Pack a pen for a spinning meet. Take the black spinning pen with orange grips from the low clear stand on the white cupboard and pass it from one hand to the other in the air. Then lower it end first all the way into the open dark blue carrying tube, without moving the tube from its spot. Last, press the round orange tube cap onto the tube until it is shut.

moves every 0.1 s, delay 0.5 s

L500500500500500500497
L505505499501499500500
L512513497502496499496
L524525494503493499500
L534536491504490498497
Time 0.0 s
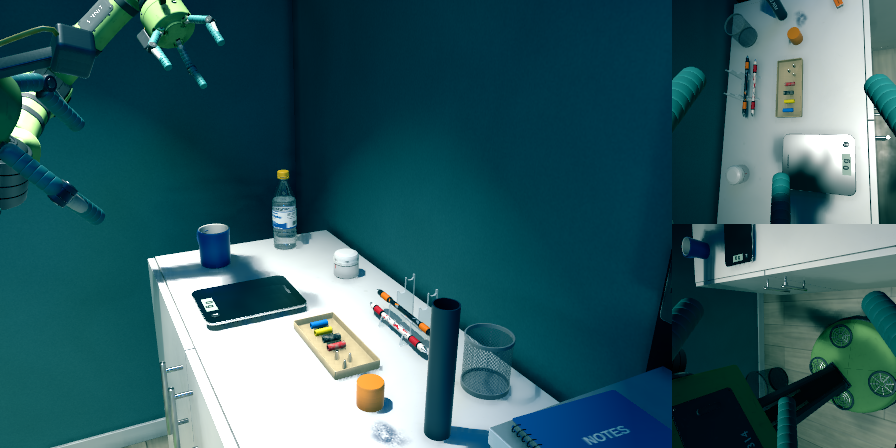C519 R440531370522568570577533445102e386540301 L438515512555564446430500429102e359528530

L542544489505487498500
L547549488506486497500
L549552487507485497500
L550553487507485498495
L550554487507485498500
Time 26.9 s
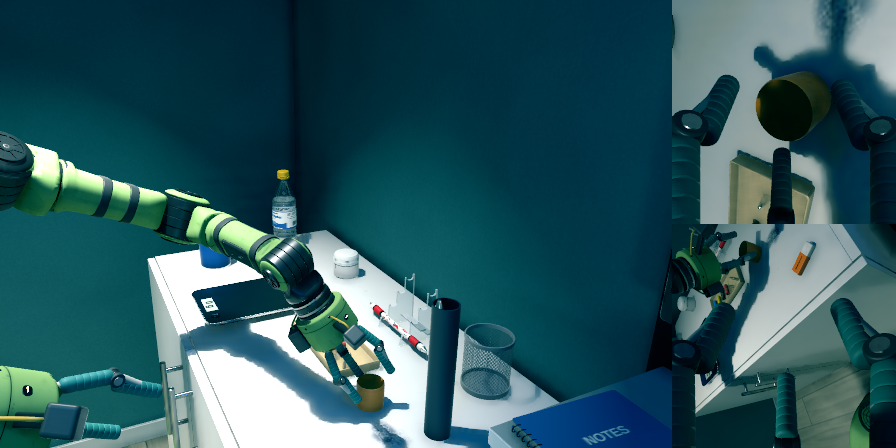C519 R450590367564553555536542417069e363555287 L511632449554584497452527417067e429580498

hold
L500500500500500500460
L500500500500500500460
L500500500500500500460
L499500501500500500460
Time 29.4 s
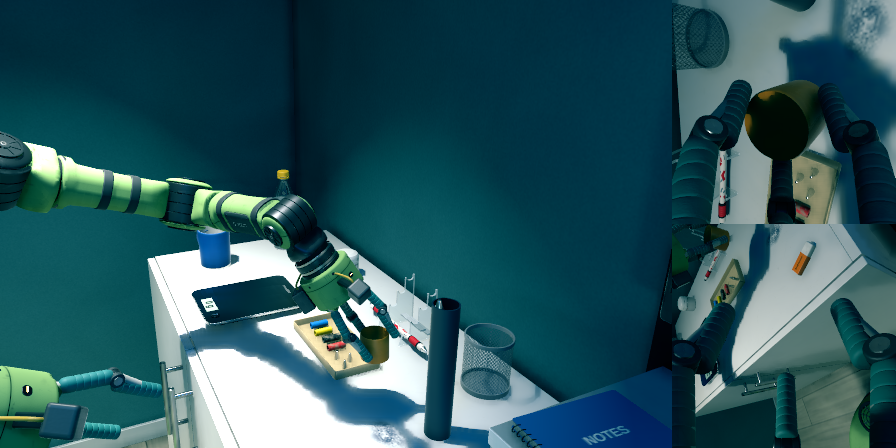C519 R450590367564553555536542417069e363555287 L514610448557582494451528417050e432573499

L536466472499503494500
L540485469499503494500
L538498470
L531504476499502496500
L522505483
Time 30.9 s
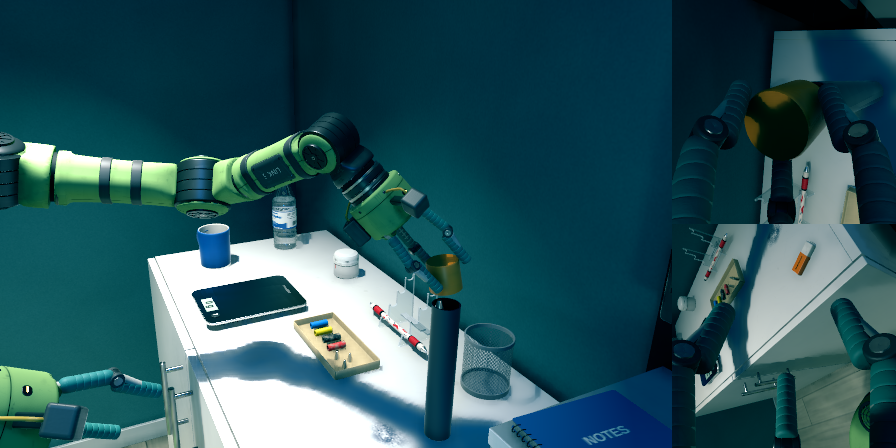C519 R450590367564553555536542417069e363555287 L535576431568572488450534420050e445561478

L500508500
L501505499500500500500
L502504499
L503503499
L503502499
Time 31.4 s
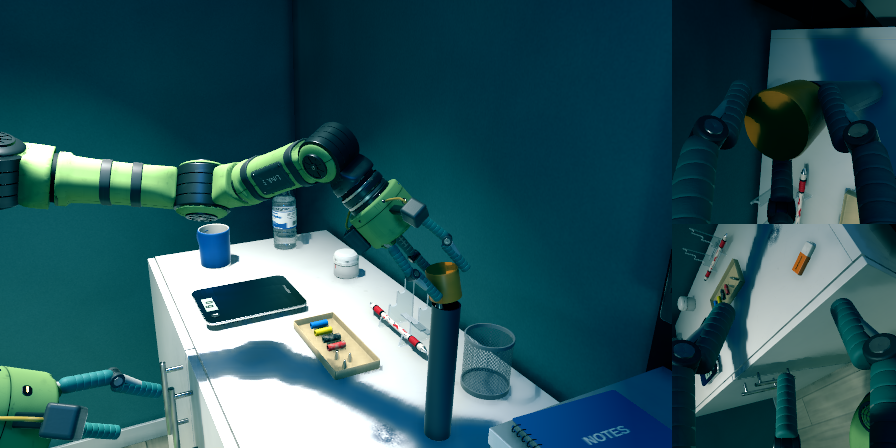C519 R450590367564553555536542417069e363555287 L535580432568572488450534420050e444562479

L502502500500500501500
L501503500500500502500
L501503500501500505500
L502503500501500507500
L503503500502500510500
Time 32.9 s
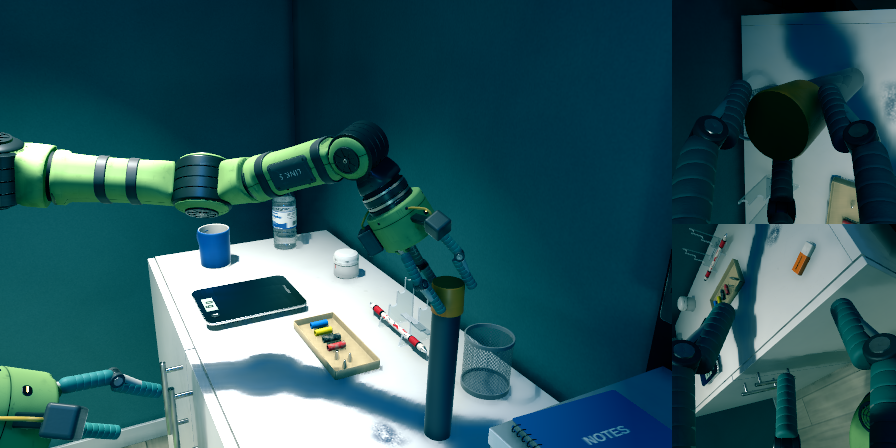C519 R450590367564553555536542417069e363555287 L537584431554584489444526421050e447557469

L500507500
L501509500
L501511500
L502512500
hold
hold
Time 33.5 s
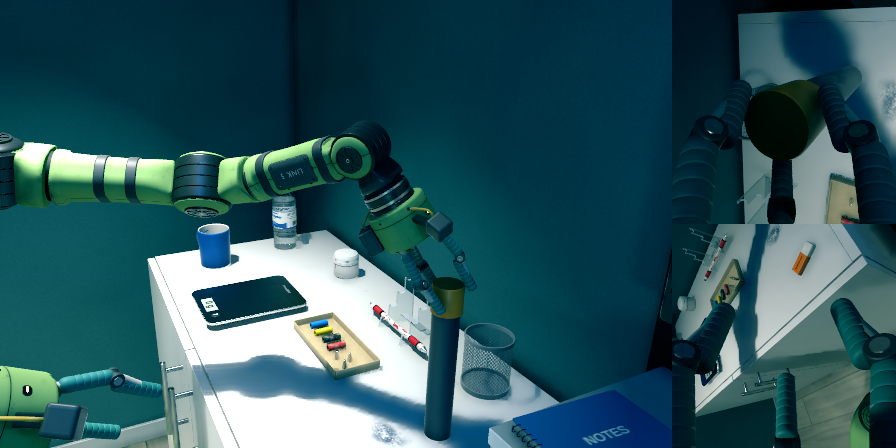C519 R450590367564553555536542417069e363555287 L537585431553584490444526421050e447557468

hold
L501506501
L500502500
L500501500
L500500500500500500516
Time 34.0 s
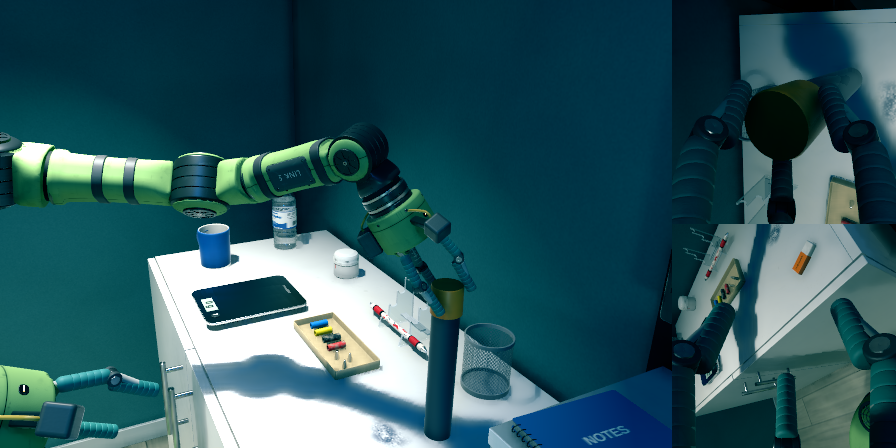C519 R449590367565553555536542417069e363555287 L536585431554583489444526421050e447557468

hold
hold
hold
L500498500499500500504
L500498500
L499495500
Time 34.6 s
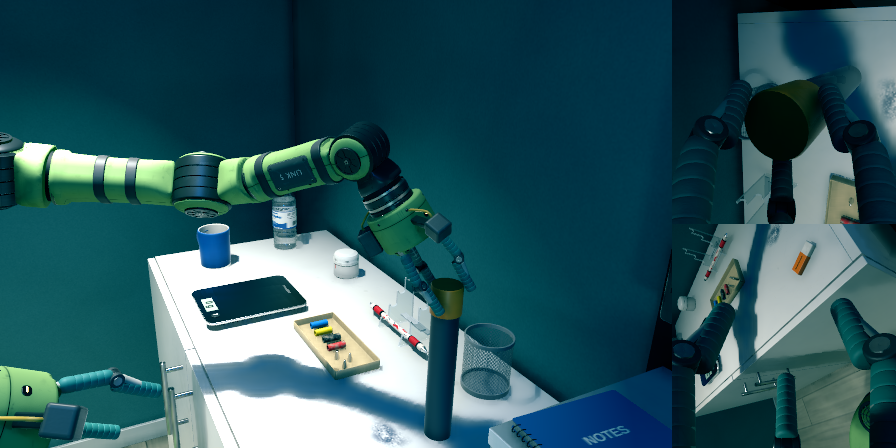C519 R450590367564553555536542417069e363555287 L536585431553584490444526422051e447557468

L497488501500500499500
L494479501500500498500
L488468503500499496500
L481460505499498495500
L469460510499498493500
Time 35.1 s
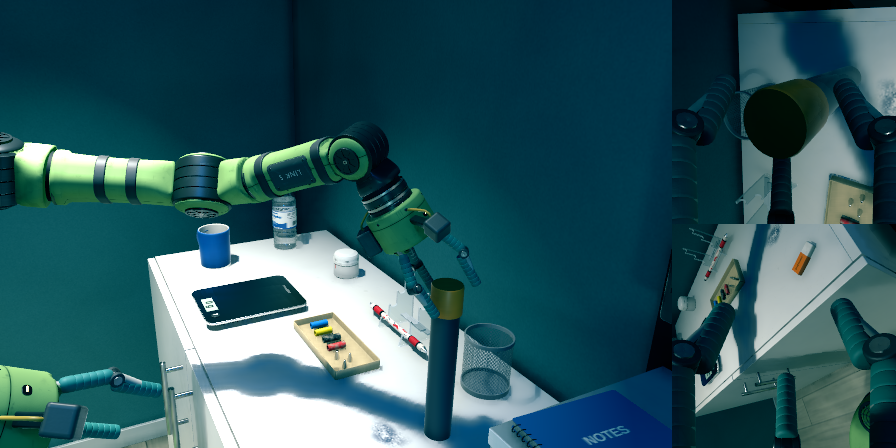C519 R450590367564553555536542417069e363555287 L536585431554584489444526421070e447557469

L458465514499498493500
L451474518500498493500
L449480519500498494500
L454484517500499495500
L460488514500499496500
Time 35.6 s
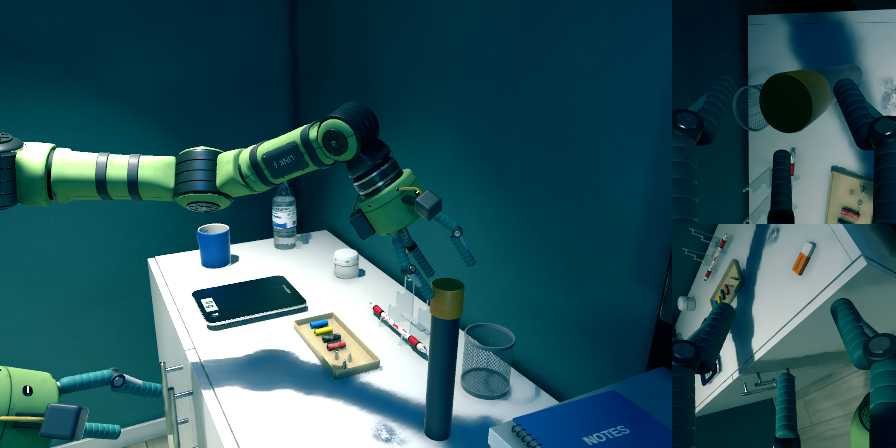C519 R450590367564553555536542417069e363555287 L533576432557582490445528421070e446556473

L469491511500499497500
L477494508500499498500
L486497506
hold
hold
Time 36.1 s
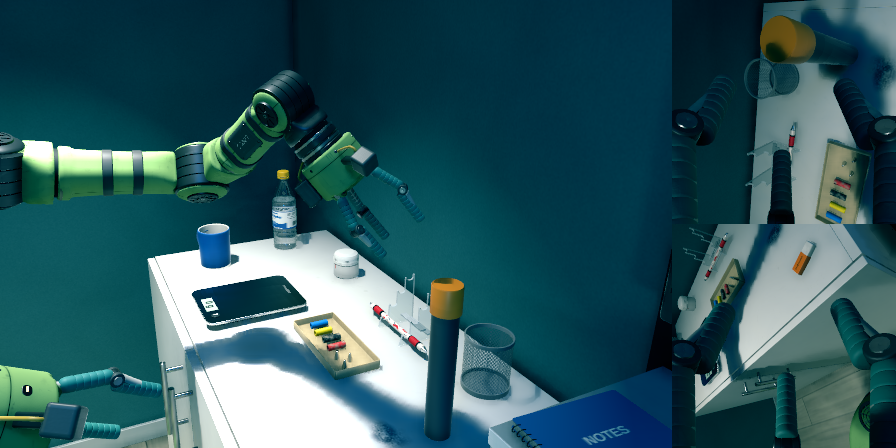C519 R450590367564553555536542417069e363555287 L516565438565576491451532419070e441557490

hold
hold
hold
hold
hold
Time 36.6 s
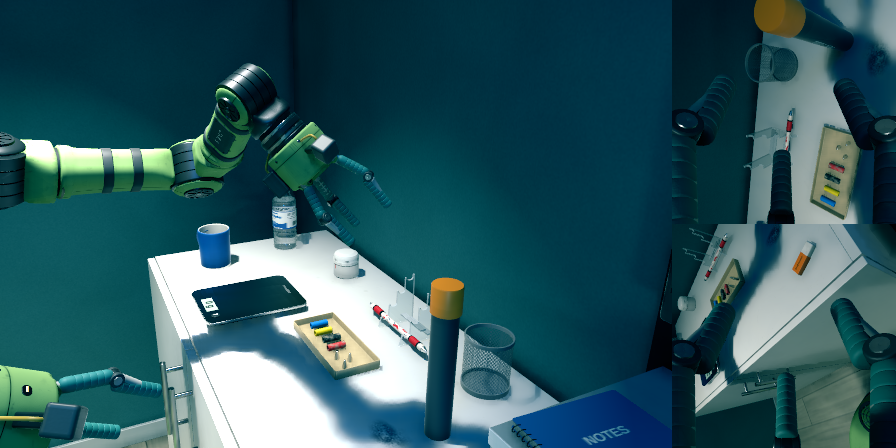C519 R450590367564553555536542417069e363555287 L507562441568573491453534419070e437557497

hold
hold
hold
hold
hold
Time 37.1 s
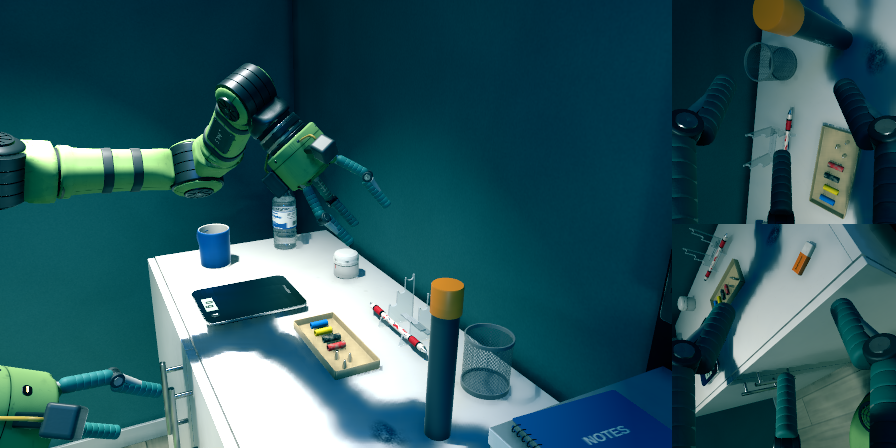C519 R450590367564553555536542417069e363555287 L507562441567574491452534419070e437557497

hold
hold
hold
hold
hold
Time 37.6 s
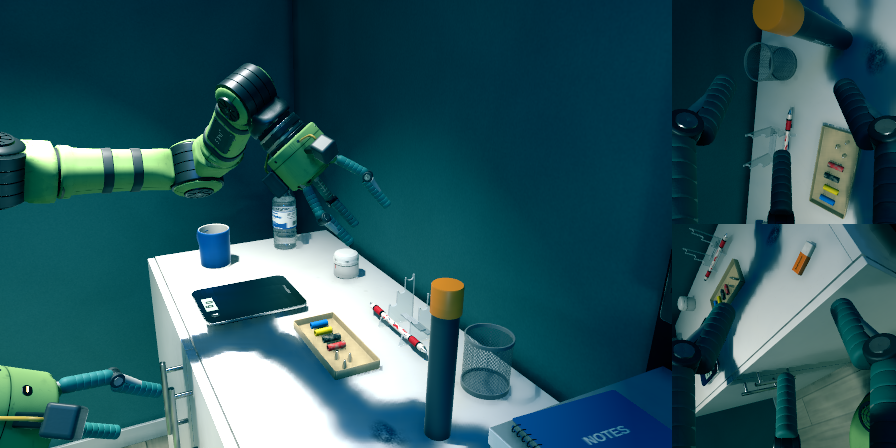C519 R450590367564553555536542417069e363555287 L507562441567574491452534419070e437557497

done
